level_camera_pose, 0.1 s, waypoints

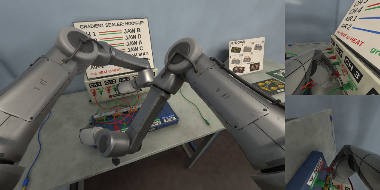R -222 502 310, -12 62 78, -99 0 -15, 1, tips 17 38 133, 18 61 135, 7 48 68, -11 47 60. L -125 481 591, -20 79 58, 95 0 32, 2, tips 16 -37 134, 21 -60 136, 7 -49 66, -12 -47 59. Base. Head 0 41. Camera 584, 0 66 75, 100 0 0
R445626327488562578401500485001t500500500i500500500m500500500r500500500 L469620398480579558595500532002t500500500i500500500m500500500r500500500 B500500500 E500500

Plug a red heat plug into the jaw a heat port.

R445626327488562578401500485000t504538480i508460476m500499501r500499500 L469620398480579558595500532000t503482494i501520491m500499500 B500500499
